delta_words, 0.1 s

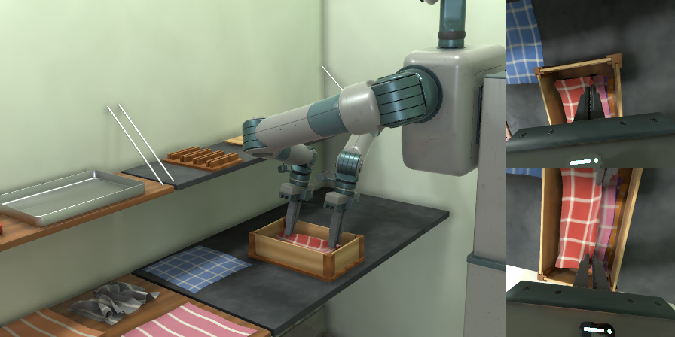R 225 750 1768, -20 98 -8, 64 19 75, 9. L 93 751 1879, -20 98 -8, 63 19 75, 2. Base. Camera 816, -1 27 96, 100 4 0

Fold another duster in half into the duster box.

R right 8 down 14 away 10 tipnear 1 tipleft 1 close 5 L right 8 down 13 away 10 cw 1 tipleft 1 open 2 B500500500
